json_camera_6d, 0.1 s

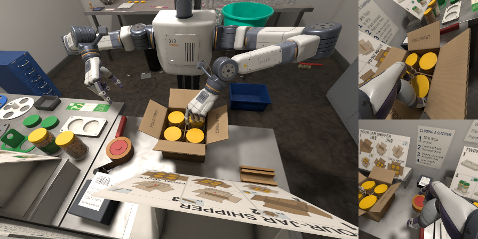R -246 -101 607, 53 64 56, -18 73 -66, 53, tips 15 0 125, 15 92 126, 6 44 74, -10 40 67, -21 39 60. L 70 -2 651, 6 64 76, 80 -48 35, 43, tips 15 -7 124, 16 -84 125, 6 -45 63, -10 -43 56, -22 -42 51. Base. Camera 635, -5 -64 -76
{"right": {"position": [-0.246, -0.101, 0.607], "rotation": [0.826, -0.249, -0.505, -0.182, 0.730, -0.658], "gripper": 0.053, "thumb": [0.015, 0.000, 0.125], "index": [0.015, 0.092, 0.126], "middle": [0.006, 0.044, 0.074], "ring": [-0.010, 0.040, 0.067], "little": [-0.021, 0.039, 0.060]}, "left": {"position": [0.070, -0.002, 0.651], "rotation": [-0.594, -0.594, 0.543, 0.803, -0.484, 0.349], "gripper": 0.043, "thumb": [0.015, -0.007, 0.124], "index": [0.016, -0.084, 0.125], "middle": [0.006, -0.045, 0.063], "ring": [-0.010, -0.043, 0.056], "little": [-0.022, -0.042, 0.051]}, "base": [0.000, 0.000, 0.000]}

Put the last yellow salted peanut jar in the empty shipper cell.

{"right": {"position": [-0.246, -0.101, 0.607], "rotation": [0.826, -0.249, -0.505, -0.182, 0.730, -0.658], "gripper": 0.039, "thumb": [0.015, 0.011, 0.125], "index": [0.015, 0.081, 0.126], "middle": [0.006, 0.044, 0.074], "ring": [-0.010, 0.040, 0.066], "little": [-0.021, 0.039, 0.060]}, "left": {"position": [0.070, -0.002, 0.652], "rotation": [-0.594, -0.594, 0.543, 0.802, -0.484, 0.349], "gripper": 0.047, "thumb": [0.015, -0.003, 0.124], "index": [0.016, -0.087, 0.125], "middle": [0.006, -0.045, 0.064], "ring": [-0.010, -0.043, 0.056], "little": [-0.022, -0.042, 0.052]}, "base": [0.000, 0.000, 0.000]}
